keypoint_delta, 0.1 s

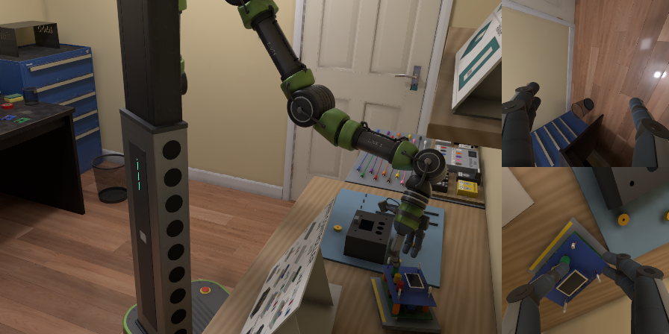R 401 661 958, 6 100 5, 70 -8 71, 48, tips 0 -32 145, 12 33 147, -12 32 147. L -419 705 2119, 19 74 65, -26 67 -69, 126, tips 0 75 145, 12 -74 147, -12 -74 147. Base. Camera 1620, 1 41 91, 100 -3 0

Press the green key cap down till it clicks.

R498503499501503503508497511t500494502i500500500m500500500 L502498498500500501500500501 B500500500
